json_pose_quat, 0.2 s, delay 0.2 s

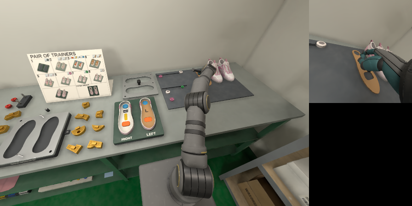R 670 -343 873, 35 6 -93, 68 -70 22, 0, tips 27 65 79, 24 93 102, 5 34 54. Base. Head -12 48. Camera 17 142 1391, 65 -14 -74, -21 -98 0
{"arm": {"position": [0.670, -0.343, 0.873], "rotation": [0.044, 0.905, 0.385, 0.176], "gripper": 0.000, "thumb": [0.027, 0.065, 0.079], "index": [0.024, 0.093, 0.102], "middle": [0.005, 0.034, 0.054]}, "base": [0.000, 0.000, 0.000], "head": [-0.209, 0.839]}

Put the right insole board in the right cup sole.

{"arm": {"position": [0.654, -0.405, 0.848], "rotation": [0.043, 0.876, 0.431, 0.210], "index": [0.024, 0.092, 0.102]}}
